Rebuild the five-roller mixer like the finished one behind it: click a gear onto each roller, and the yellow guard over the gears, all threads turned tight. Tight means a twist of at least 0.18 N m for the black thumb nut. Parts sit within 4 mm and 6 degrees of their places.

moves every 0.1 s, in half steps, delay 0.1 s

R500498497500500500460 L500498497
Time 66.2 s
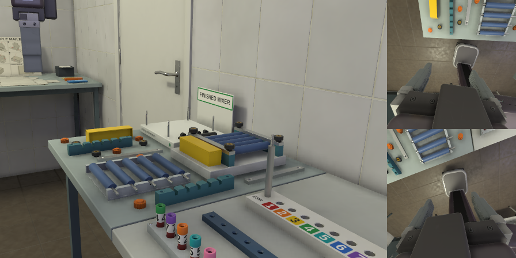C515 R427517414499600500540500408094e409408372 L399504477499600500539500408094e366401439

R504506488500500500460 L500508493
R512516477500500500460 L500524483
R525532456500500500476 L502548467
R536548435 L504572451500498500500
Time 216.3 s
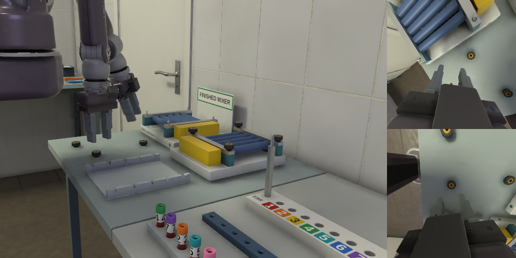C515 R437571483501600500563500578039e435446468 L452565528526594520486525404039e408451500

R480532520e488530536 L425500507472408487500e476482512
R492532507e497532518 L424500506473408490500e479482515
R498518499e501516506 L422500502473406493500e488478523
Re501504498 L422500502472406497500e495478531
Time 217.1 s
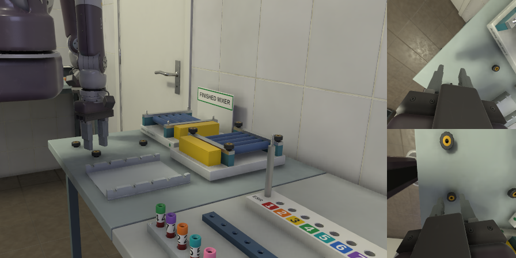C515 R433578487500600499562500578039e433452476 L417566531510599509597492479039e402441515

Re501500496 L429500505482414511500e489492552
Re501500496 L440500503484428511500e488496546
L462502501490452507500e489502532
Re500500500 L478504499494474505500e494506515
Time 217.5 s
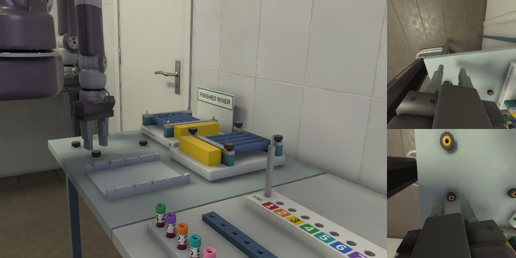C515 R433578487500600500562500578039e433452475 L404566532501600500595499531039e400440526

L490502500498488503500e495504504
Le497502498
Re502496514 Le497500498
hold
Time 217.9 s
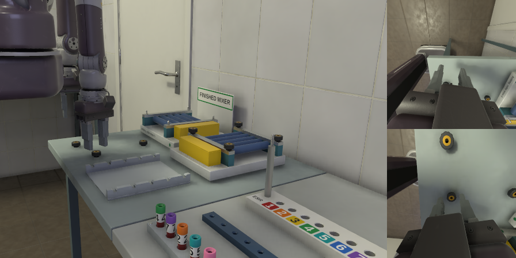C515 R433578487500600500562500578039e433451476 L403567533500600499593500536039e400440526

hold
hold
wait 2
L501498496
R500498497
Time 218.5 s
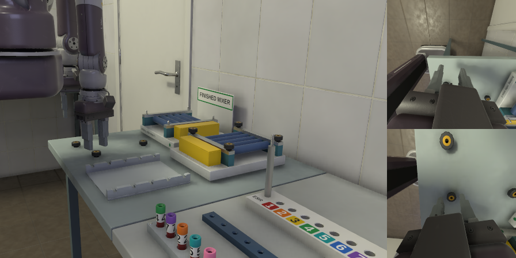C515 R433578487500600500562500578039e433452477 L403567533500600499593500536039e400440526

hold
L500498497
hold
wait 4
R500504497
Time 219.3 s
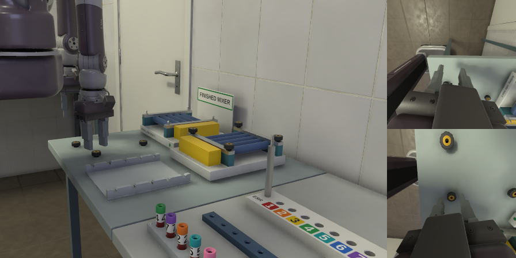C515 R433578487500600499562500578039e433451477 L403567532500600499593501536039e400440526

R501510496503502500500
R501518496
R501524498
R501522498
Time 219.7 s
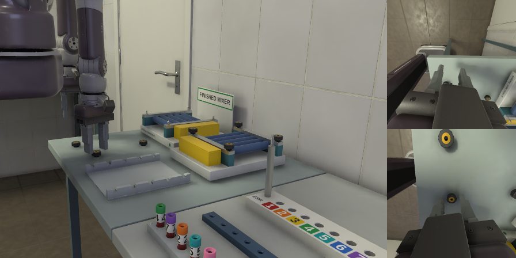C515 R434582487500600501563500578039e433455478 L403567532500600499593500536039e400440526

R500516497
Re496510489
R500502497
Re497504488
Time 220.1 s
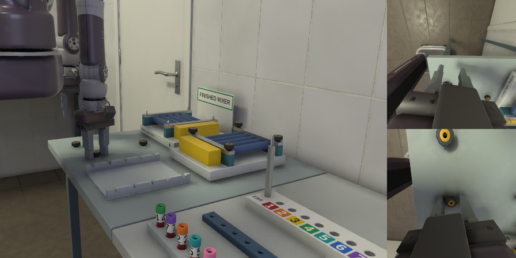C515 R434584487500600501563500578039e433457479 L403567532500600499593500536039e400440526

R500498497500500500461
hold
hold
hold
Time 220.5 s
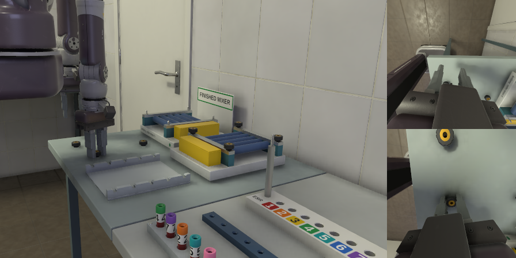C515 R434584487500600500563500578025e433457478 L403567532500600499593501536039e400440526

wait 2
R500478497 L506500482
R502460494 L512500464
R512456477 L521500441
R526462457498500499500 L528504421
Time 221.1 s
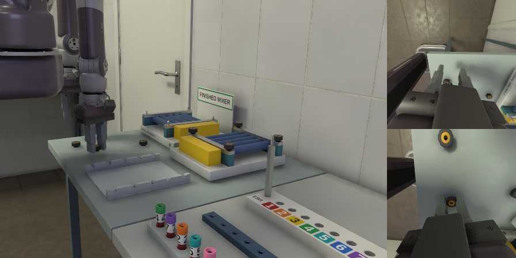C515 R434579486500600501563499578025e433453477 L405567528500600499593501536039e401441523

R543472435e520482487 L529506417e523508432
R550484422e553482482 L527510420e526512442
R543490432e550490482 L520524440e537522473
R528496451e534496488 L511538461e550534502
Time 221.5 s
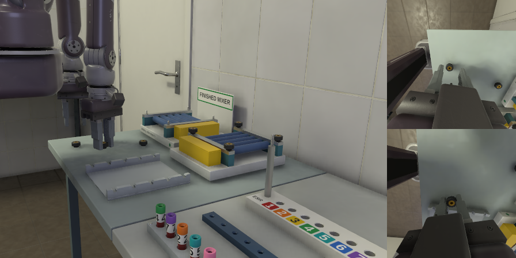C515 R443574472500600500563500578025e442447473 L411569511499600500593501536039e404442507

R515496476e518498493 L501540481e551536518
Re503500500 L499534494e538534523
L498520499e519520514
R498500499 Le506506505
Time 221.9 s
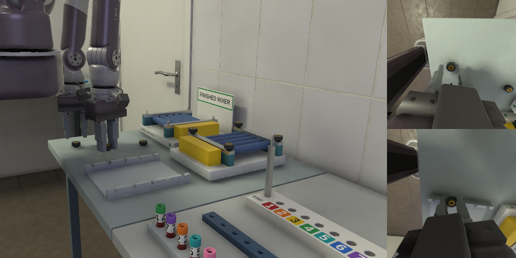C515 R446573468501600500563500578025e447446471 L413577508499600499593501536039e414451509

hold
hold
hold
hold
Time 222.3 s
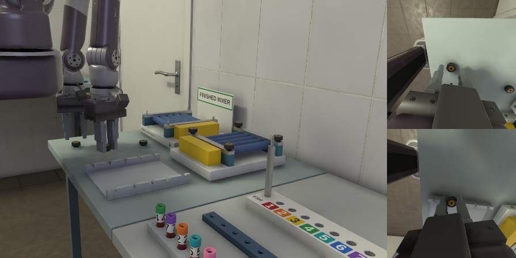C515 R446573468501600500563500578025e447446471 L412577508500600499593501536039e414451509

hold
hold
L500502497
L500510497
L500518497
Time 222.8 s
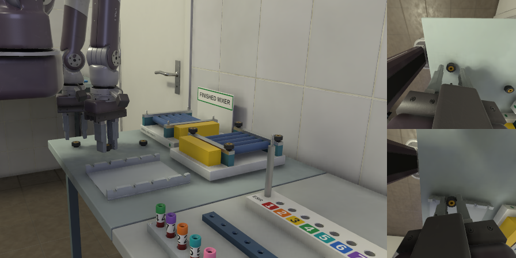C515 R446573468501600500563500578025e447446471 L412578508500600499593501536039e415452509

L498524499
L498522499
L500516497
L500506497
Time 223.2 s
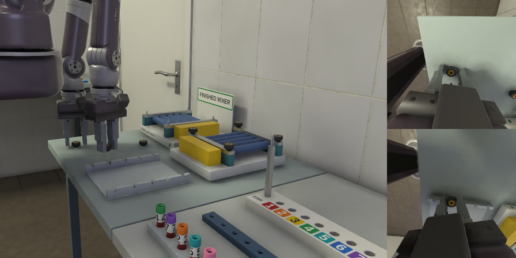C515 R446573468501600500563500578025e447446471 L412583508500600499593501536039e416457511

hold
hold
L498498499503500500461
hold
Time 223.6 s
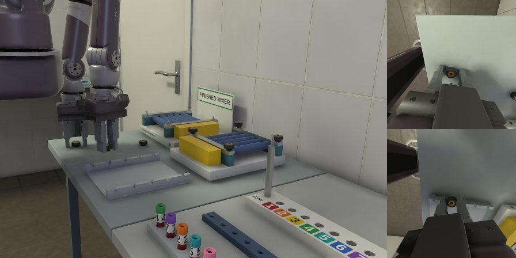C515 R446573468501600500563500578025e447446471 L412583508500600499593500536039e416457510

L500498497500502500500
hold
hold
hold
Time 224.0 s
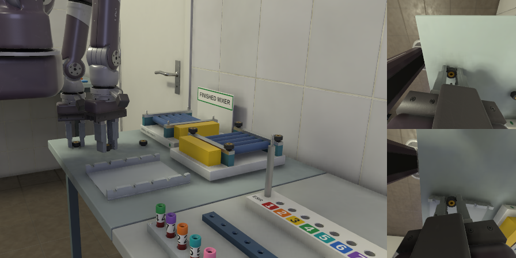C515 R446573468501600500563500578025e447446471 L412583508500600500593500535025e416457510

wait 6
R500498497
Re479502425
Re477502421
Re475504417
R498498499e474504414
Re474504414
Re474504411
R499498502503500500500
R511492518511494496500 L498482499500498500500
R529486539520484490500 L500462500500494500500
R550478567529472484500 L505450506500482500500
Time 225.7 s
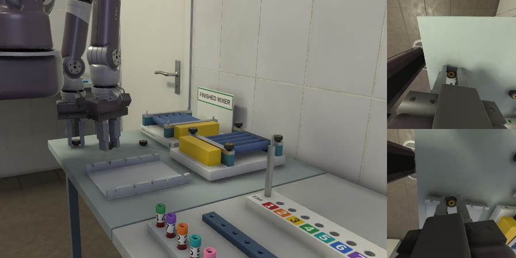C515 R449572473504600507558492581025e448445470 L412579508500600500593500537025e415453510

R568470593535464479500 L513446517500466500500
R578466607528458479500e516492489 L521452528500442500500e496454512
R579468608516456482500e514494491 L527464537500422500500e516468529
R566472589502462491500e516498492 L524476538500424500500e522478534
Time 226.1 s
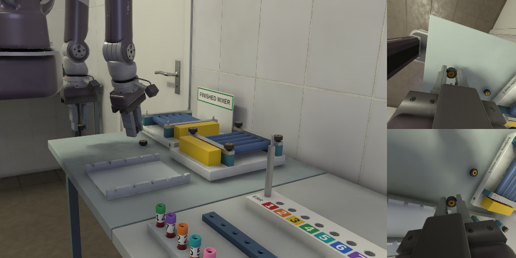C515 R463566492512595527533470590025e452443467 L416570513500600500576500565025e413445510

R553478566490470497500e510498493 L522482531500438500500e515484526
R545482553484476498500e510516490 L518484526500446500500e508488516
R547482554477474501500e502506504 L519482529500442500500e509486519
R551478562467470511500 L524476535500426500500
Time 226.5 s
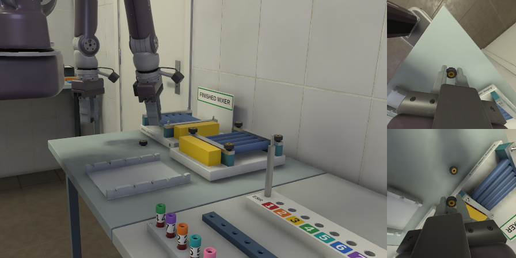C515 R475563506511597521511478597025e456443466 L421566520500600500537500593025e416440516

R546484556468472513500 L531474543500416500500
R534494535477482508500 L531474543500418497500
R517502515488490503500 L523480532500430500500
Re494538491 L513486520500452500500e552482554
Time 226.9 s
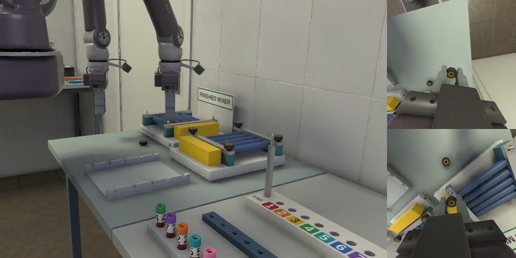C515 R483561517500600502495498600025e460454471 L427561529501600499478501597025e416436519

L507490510501472498500e546488546
L500496503501484498500e523496527
R500498497500500500500
L500498497
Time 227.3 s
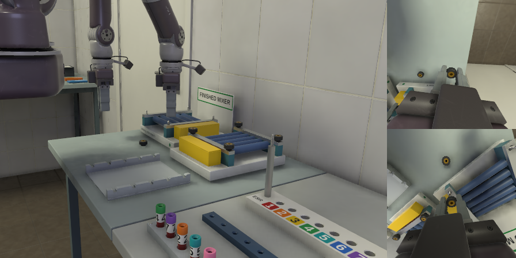C515 R483561517500600501494499600025e460458469 L428560532500600500460500592025e423434526

hold
hold
B502500500
B511500500
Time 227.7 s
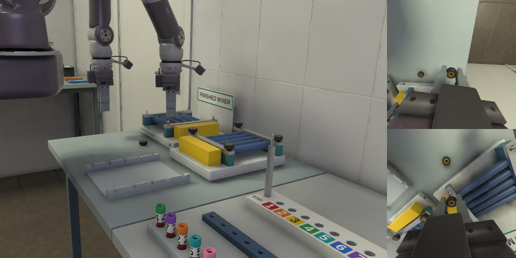C515 R483561518500600501494499600025e460458470 L428560532501600500460500592025e423434526

B524500500
B536500500
R508504503499500502500 B546500500
B551500499
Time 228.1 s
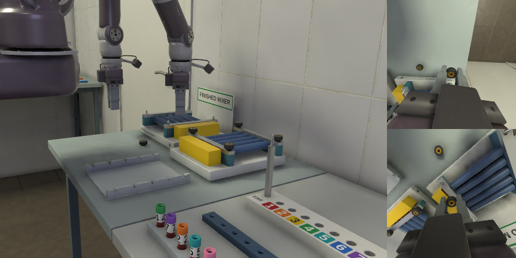C515 R495561525500600501494499600025e473458477 L440560539501600500460500592025e436434534

L503500500 B551500499
R498496496 B546500500
B537501500
B526501500
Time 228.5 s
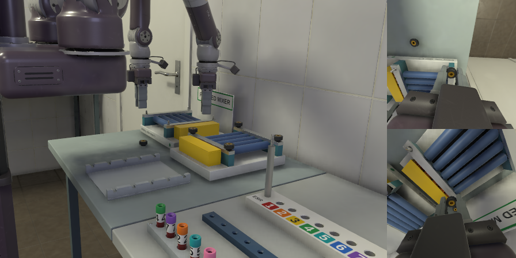C515 R514561536499600500494500600025e489458488 L459560550500600500460500592025e452433544

B513500500
hold
hold
hold
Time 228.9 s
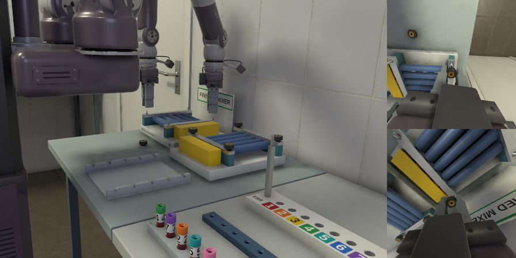C515 R515560537500600501494499600025e492457489 L460559551501600500460500592025e455433546

hold
hold
hold
hold
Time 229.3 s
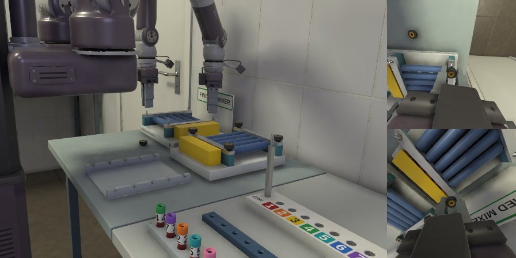C515 R516561538500600500494500600025e492458489 L461560552500600500460500592025e455434546

hold
hold
R501492498 L496490495
R503486500 L495486494
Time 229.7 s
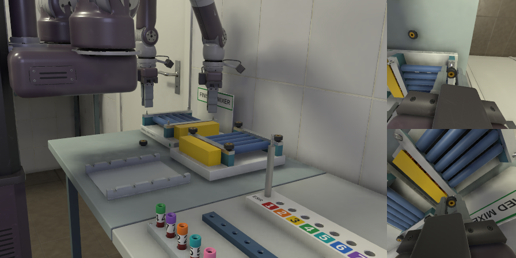C515 R516561537500600501494499600025e492458489 L461559551501600500460500592025e455434546

R506488502 L496498495
R508498503 L497514498
R504510501 L498512499
R501516498
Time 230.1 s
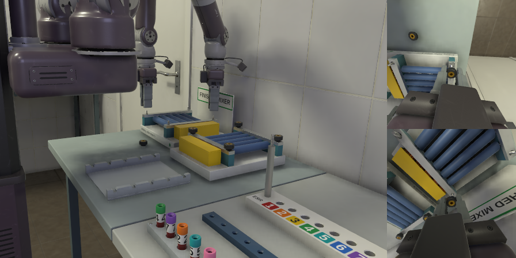C515 R517560538500600500494500600025e493459490 L460561551501600500460501592025e456434547

R500510497 L500498497500502500500
hold
hold
R500498497
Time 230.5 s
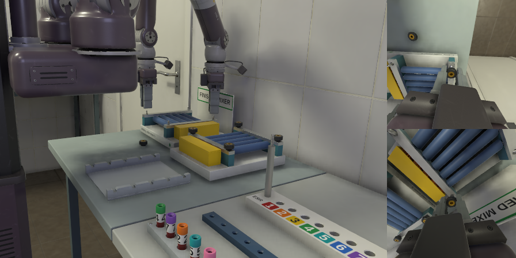C515 R517562538500600501494499600025e493460490 L460560551500600500461501592025e456434547

hold
hold
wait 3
R500500497 L500500497
R503504500 L501504498500498500500
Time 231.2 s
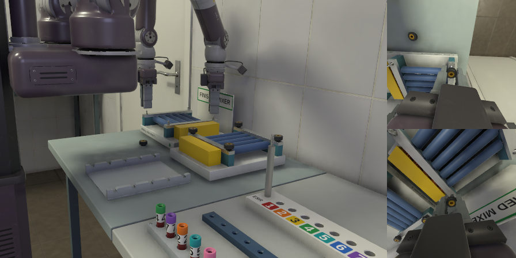C515 R517562538500600501494499600025e493460490 L460561551501600500461501592025e456434547

R503506500 L501508498
R501508498 L500510497
R500510497 L498510496
R500510497 L498508496
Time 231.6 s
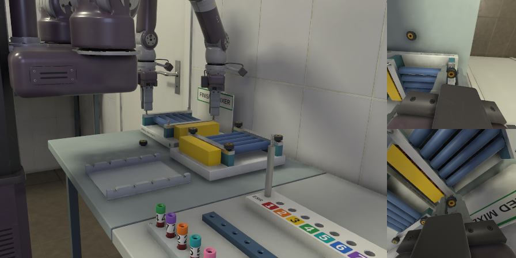C515 R518564539500600500494500600025e493462490 L460563551501600499460501592025e457436548

R498508499 L500508497
R498508499 L500510497
R500508497 L500508497
L500504497
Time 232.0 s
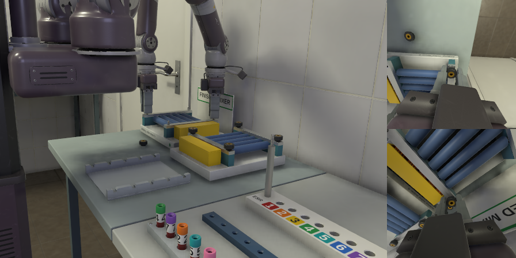C515 R518566539500600500494500600025e494464491 L460565551500600499460501592025e458439549

hold
hold
L500498497
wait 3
R500498497501526498500 L500500497500526500500
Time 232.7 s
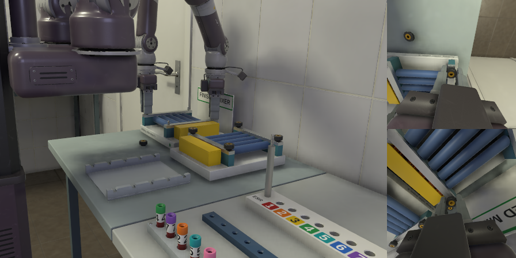C515 R518566539500600500494500600025e494464491 L460565551500600499460501592025e458439549

R500498497503558500500 L500500497500558500500
R500498497502586501500 L500500497501586498500
R500500497502604501500 L500500497501606498500
R500500497502614501500 L500500497503614500500
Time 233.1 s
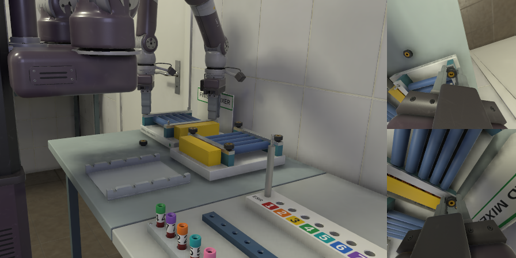C515 R518567539500600500542500591025e494464491 L460565551500600499508501600025e457439549

R498500496502616501500 L500500497503616500500
R498500496502616501500e501502498 L500500497500616500500e503502502
R498498496502618501500 L500500497500616500500
R500498497502616501500 L500500497501616498500
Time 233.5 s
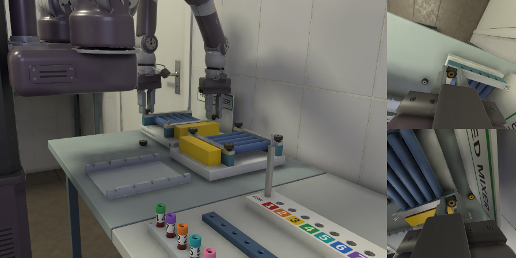C515 R517567538499600501599500515025e494464491 L460565551500600499588500548024e457439548

R498498499502614501500e501504498 L500500497503616500500e498504496
R498500499500616500500 L500500497503616500500
R498500499502616501500 L500500497501616498500
R498500499502618501500 L500500497501618498500
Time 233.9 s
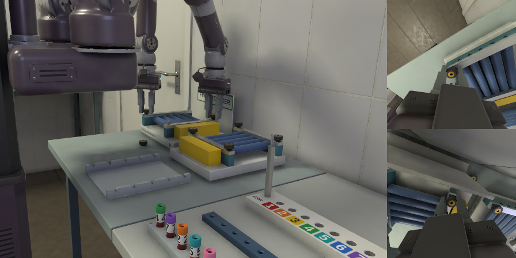C515 R517567538500600501575501433025e493464490 L460565551500600499593500463024e456439547

R498500499502616501500 L500500497501616498500
R498500499502616501500 L500500497501616498500
R498498499502616501500 L500500497501614498500
R498498499502616501500 L500500497501614498500
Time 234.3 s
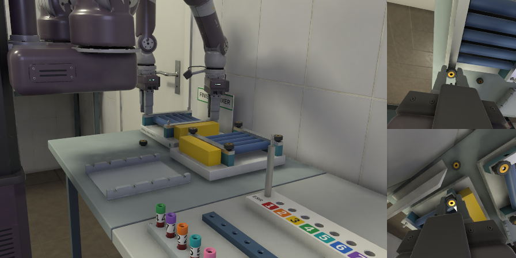C515 R517567539500600500496500400025e493465491 L460565551500600499529499404024e454439545

R498498499502614501500 L500500497501614498500
R500500500503618500500 L500500497501616498500
R501500498503618500500 L500500497503616500500
R501498498503616500500 L500500497503616500500
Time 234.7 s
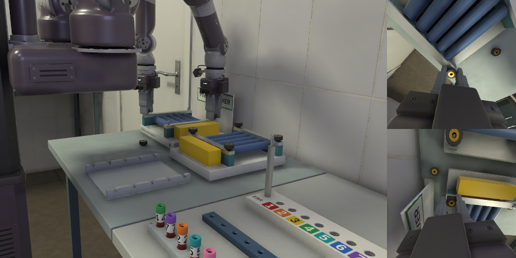C515 R517567539499600500420500440025e493465491 L460566551501600500445500416024e454439545

R501498498503612500500 L500500497502610501500
R501498498503596500500 L500500497502594501500
R500500497500566500510 L500500497501564498510
R500500497500512500508 L500500497500512500508
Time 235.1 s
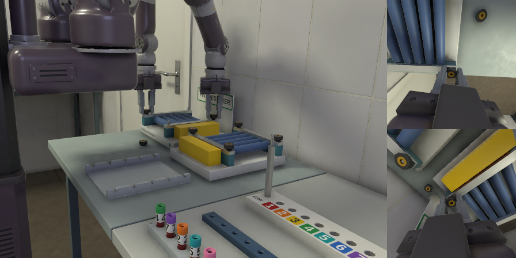C515 R517567539499600501400499500025e494465491 L460566551500600500406500466027e454440545

R500498497501458498500 L501498498500458500500
R498498499501418498500 L500498497500416500500
R497498498500394500500 L500498497500392500500
R498498496500384500500 L500498497500384500500
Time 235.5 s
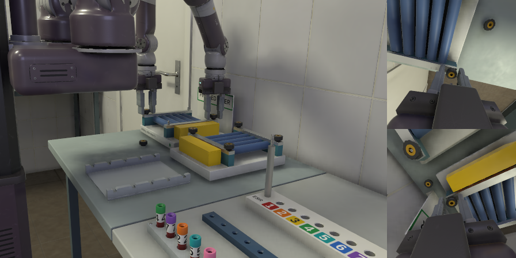C515 R517567539500600501412500453033e493465491 L460566551500600499433500426032e454440545

R500498497500384500500 L498498496500384500500
R500498497500384500500 L500498497500386500500
R500498497500384500500 L500498497500386500500
R498498496500384500500 L498500496499386502500
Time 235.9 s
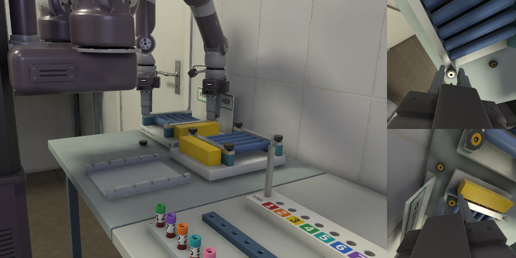C515 R517567539499600501480501402033e493465491 L460566551500600500516500401032e454440545

R498498496500384500500 L497500498498386499500
R501498496500384500500 L497500498500386500500
R501498496500384500500 L498498496500384500500
R500498497500384500500 L500498497500384500500
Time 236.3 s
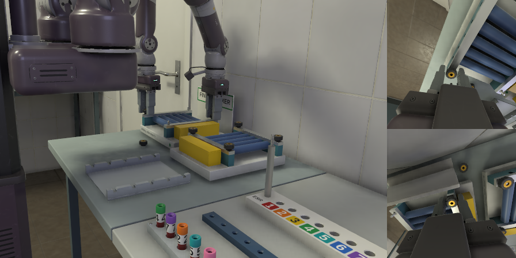C515 R517567539499600501563501422033e493465490 L460566551500600500586500449032e454440545

R500498497501384498500 L500500497498386499500
R501498496501382498500 L500498497498386499500
R501498496498384499500 L500496497498386499500
R500498497498384499500 L500498497500384500500
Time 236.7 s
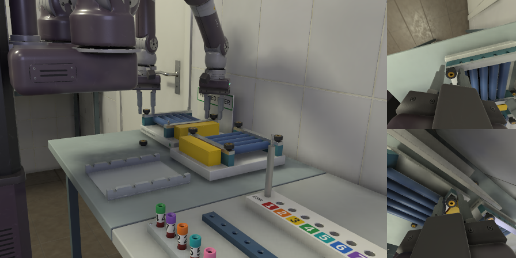C515 R517567538500600501600500500033e494465490 L460566551500600499594500534032e453440544

R501498498500386500500 L500500497500386500500e505502504
R501498498500384500500 L501498498500386500500e497502500
R500498497500384500500 L500498497500386500500e497502500
R498496499501382498500 L498498499500384500500e499502502
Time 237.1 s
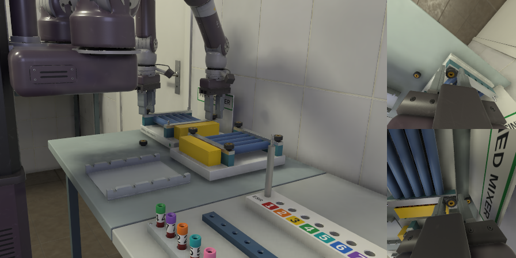C515 R518567539499600500573500569033e494465490 L460566551500600499544500590032e453440544

R500498497501388498486 L498498499500388500486e499502502
R500498497500408500500 L500498497500408500500e500502500
R500498497500430500500 L500498497500430500500e501502498
R500498497500462500500 L500498497500462500500e503502500
